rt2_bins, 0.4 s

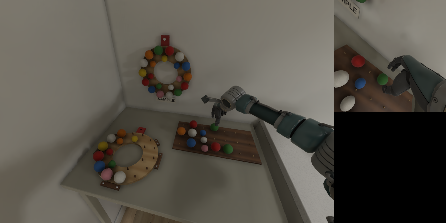R 689 -341 86, 0 0 -100, 97 -26 0, 53, tips 15 13 124, 24 80 126, 6 80 126, -10 40 66, -21 39 60. Base. Head -7 36. Camera 141 -16 559, 81 -10 -58, -13 -99 0

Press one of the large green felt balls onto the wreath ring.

0 128 125 125 128 128 127 116 128 128 128 128 128 128 128 128 128 128 128 128 128 128 128 128 128 128 128 128
